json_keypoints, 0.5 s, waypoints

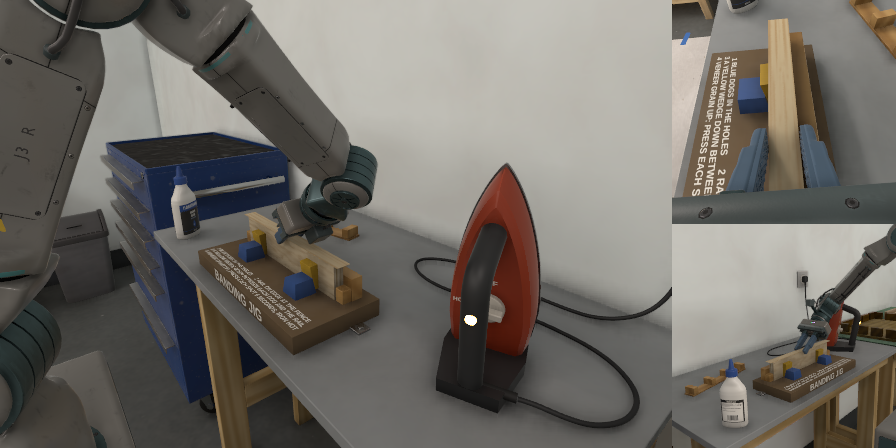R 495 129 97, 0 79 -61, 100 0 0, 26. Base. Camera 158 -468 364, 56 75 -34, 80 -60 -2
{"arm": {"points": [495.0, 34.6, 170.2, 472.2, 129.5, 96.7, 518.6, 129.4, 96.8]}, "base": [0.0, 0.0, 0.000]}

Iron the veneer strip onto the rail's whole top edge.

{"arm": {"points": [494.9, 33.7, 181.0, 464.6, 128.6, 107.4, 525.9, 128.5, 107.5]}, "base": [0.2, 0.0, -0.001]}
